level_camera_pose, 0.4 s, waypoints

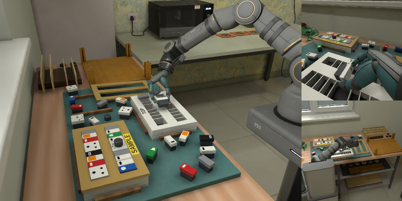R 36 432 842, 22 76 -61, -94 0 -35, 25, tips 13 13 104, 13 63 105, 5 37 54. Base. Camera 1321, 0 46 89, 100 0 0
R509608460522576439406500465025t500500500i500500500m500500500 B500500500

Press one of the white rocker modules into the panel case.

R509604464513594468406501465010t501515497i502484497m500501498
